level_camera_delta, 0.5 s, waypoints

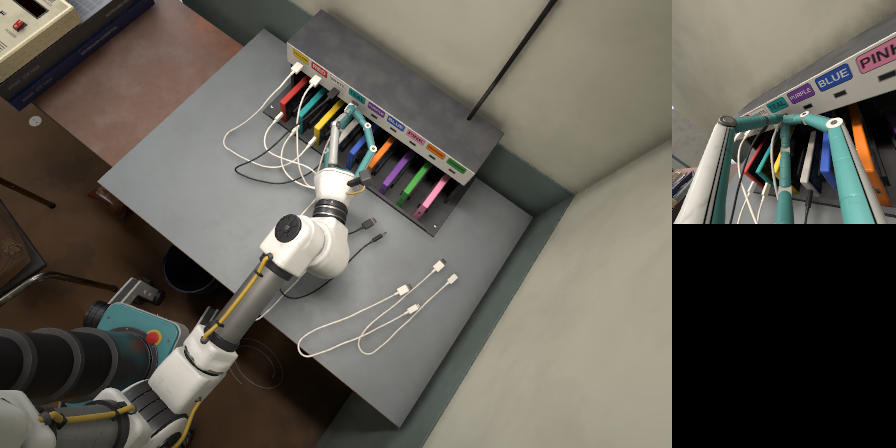R 91 693 454, 20 5 98, 41 90 -13, 1, tips 0 -7 198, 3 3 197, -7 7 199. Base. Camera 841, 8 95 31, 100 -8 0

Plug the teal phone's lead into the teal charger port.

R498500498500509500502t500511496i489493495m515489493 B500500500
